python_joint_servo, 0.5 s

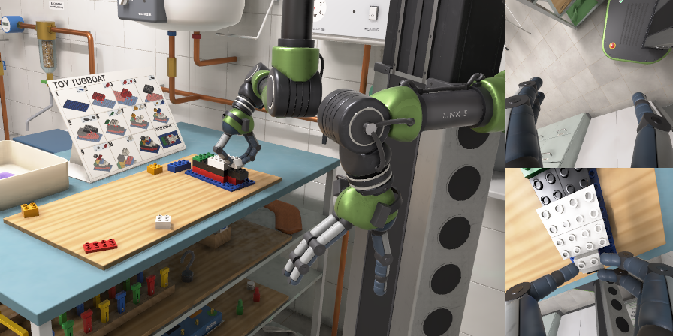R joints 97 -13 104 38 -106 72, 114 -489 74, 0 2 -100, -96 -29 -1, 24, tips 0 -21 130, 12 22 131, -12 18 130. L joints 1 -50 136 0 -109 -1, 148 222 140, 28 0 -96, -96 0 -28, 126, tips 0 75 145, 12 -74 147, -12 -74 147. Torso joints 724. Base. Camera 470 819 529, -28 -90 -32, -96 28 5
right.servo_j([1.689, -0.228, 1.807, 0.662, -1.853, 1.261])
right.gripper.move(0.024)
right.move_thumb(0.000, -0.021, 0.130)
right.move_index(0.012, 0.022, 0.131)
right.move_middle(-0.012, 0.018, 0.130)
left.servo_j([0.015, -0.878, 2.373, -0.007, -1.911, -0.016])
left.gripper.move(0.126)
left.move_thumb(0.000, 0.075, 0.145)
left.move_index(0.012, -0.074, 0.147)
left.move_middle(-0.012, -0.074, 0.147)
torso.move(0.724)
base.move(0.000, 0.000, 0.000)

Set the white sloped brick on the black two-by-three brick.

right.servo_j([1.688, -0.225, 1.771, 0.656, -1.826, 1.241])
right.gripper.move(0.009)
right.move_thumb(0.000, -0.019, 0.129)
right.move_index(0.012, 0.017, 0.129)
left.servo_j([0.012, -0.878, 2.373, -0.006, -1.911, -0.013])
